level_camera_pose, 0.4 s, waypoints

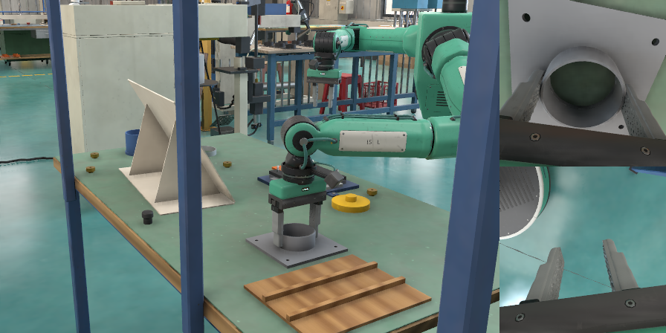R 256 340 1959, -1 100 1, -93 -1 36, 42. L 98 458 1075, -1 100 0, -85 -1 -53, 78. Base. Camera 1262, 0 28 96, 100 -1 0
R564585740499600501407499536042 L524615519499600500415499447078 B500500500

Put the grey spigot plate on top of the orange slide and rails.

L525611521499600500415500447069
